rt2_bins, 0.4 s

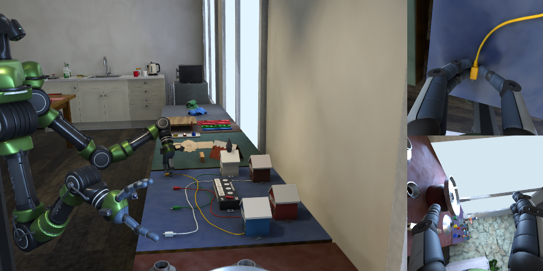R 455 -595 222, 70 -70 12, -8 8 99, 126, tips 0 -75 146, 12 74 147, -12 74 147. L 650 263 18, 0 -1 -100, 12 -99 1, 12, tips 0 14 146, 12 -14 146, -12 -15 147. Camera 370 -1472 622, 25 94 -23, 96 -26 -2

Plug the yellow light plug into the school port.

0 128 128 128 128 128 128 0 128 128 128 128 128 128 128 128 128 128 129 128 128 128 128 254 128 121 125 128 132 126 128 133 126
